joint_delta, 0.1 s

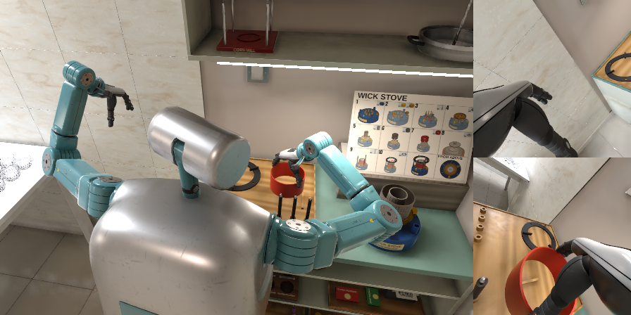R joints 71 44 -53 107 74 -74 2, 520 -145 155, 0 1 -100, 62 79 1, 96, tips 16 -22 117, 21 113 120, 4 112 122. L joints 68 67 -2 107 74 -115 18, 432 449 357, 0 0 -100, -100 0 0, 96, tips 15 12 123, 21 -106 124, 4 -106 125. Torso joints 271. Base. Camera -368 -271 940, 74 26 -62, 32 -95 -2

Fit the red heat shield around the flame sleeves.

R532540537492568460465500t497509503i499483505m501488502 B500500500
